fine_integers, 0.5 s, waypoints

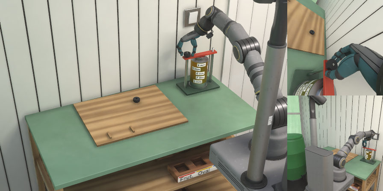R 637 27 194, 0 1 -100, 58 81 0, 35, tips 12 15 105, 18 63 106, 3 64 105. Base. Camera -918 964 1096, 77 -36 -53, -42 -91 -1
63675,2746,19439,-9560,-29902,-82,3532,1235,1538,10458,1777,6299,10556,336,6360,10517,0,0,0

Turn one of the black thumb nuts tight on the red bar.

63635,2743,19396,-19459,-24609,-28,1008,1400,3117,10145,1722,5110,10355,320,5761,10398,3,-6,1
